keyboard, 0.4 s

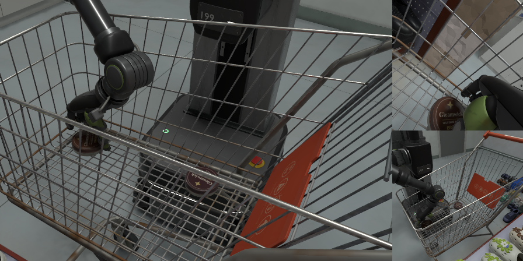R -187 555 648, 0 100 -2, -84 2 54, 61, tips 16 -2 114, 17 100 109, 6 50 69, -12 47 61, -26 43 55. Camera 1017, 5 63 78, 100 -8 0

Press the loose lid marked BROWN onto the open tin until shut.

> d2 r19 s2 i1 x3 thumb 0 4 0 index 0 -4 1 ring 0 -1 0 little 0 0 2
